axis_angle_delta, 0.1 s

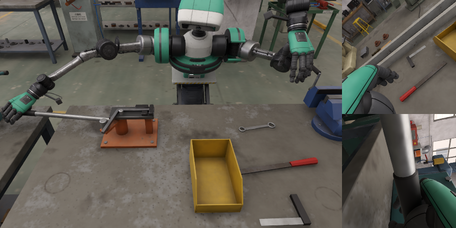R 505 -878 50, 16 -69 -71, 96 -6 28, 21, tips 15 29 124, 21 65 125, 4 65 125, -12 65 122, -27 68 109. L 566 264 327, 1 0 -100, -100 0 -1, 96, tips 15 12 123, 21 -106 124, 4 -106 125, -13 -107 122, -28 -104 102. Camera 1270 -166 707, -77 1 -64, 1 100 0

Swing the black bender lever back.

right position: 1.3 0.9 0.0; rotation: -0.23 0.97 -0.02 5.8; gripper: 0.5; thumb: 0.1 0.9 -0.1; index: 0.0 -0.1 0.0; middle: 0.0 0.0 0.0; ring: 0.0 0.0 0.0; little: 0.0 -0.1 0.0
left position: 0.0 0.0 0.0
